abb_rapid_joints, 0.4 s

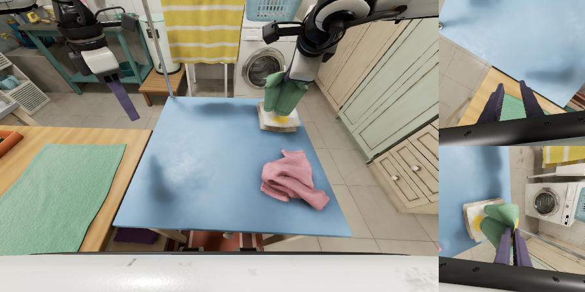R joints 128 38 -116 109 -107 75 -1, 582 -211 1013, 66 -19 -72, 69 -21 69, 7. L joints 120 46 -110 92 -70 91 -8, 484 256 956, 0 0 -100, -79 -62 0, 36. Torso joints 267. Base. Head 0 52. Camera 145 0 1229, 61 0 -79, 0 -100 0
T_ROB_R: MoveAbsJ [128.2,37.5,-116.3,109.2,-106.6,75.0,-0.8], vmax, fine, tool0;
T_ROB_R: g_MoveTo 6.5;
T_ROB_L: MoveAbsJ [119.7,45.5,-109.7,92.4,-69.5,91.4,-8.3], vmax, fine, tool0;
T_ROB_L: g_MoveTo 36.0;
Set_torso [266.7];
Set_base [0.0,0.0,0.0];
Set_head [0.1,52.1];

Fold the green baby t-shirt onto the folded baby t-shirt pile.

T_ROB_R: MoveAbsJ [127.1,47.6,-117.2,109.7,-110.4,64.1,-17.6], vmax, fine, tool0;
T_ROB_R: g_MoveTo 5.2;
T_ROB_L: MoveAbsJ [119.7,45.5,-109.7,92.4,-69.5,91.5,-8.2], vmax, fine, tool0;
Set_base [0.1,0.0,0.0];
